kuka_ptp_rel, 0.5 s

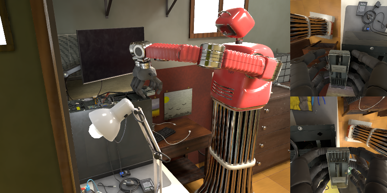R joints 96 13 -79 67 -84 103 47, 567 -35 399, -10 5 -99, -98 -15 9, 40, tips 19 -29 133, 18 27 131, -18 27 131, -18 -29 132. L joints 107 15 -98 69 -65 91 63, 555 33 406, -13 -11 -98, 98 16 -15, 64, tips 18 39 140, 18 -41 142, -18 -40 142, -18 40 142. Torso joints 486. Camera 841 1113 758, -22 -92 -31, -97 24 -3

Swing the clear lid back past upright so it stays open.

R: GRIP(24.9)
L: PTP_REL {A1 0.44, A2 -0.06, A3 -0.11, A4 0.31, A5 -0.38, A6 -0.06, A7 0.33}
L: GRIP(65.4)
L: SET_thumb({thumb_x -0.1, thumb_y 3.8, thumb_z 3.6})
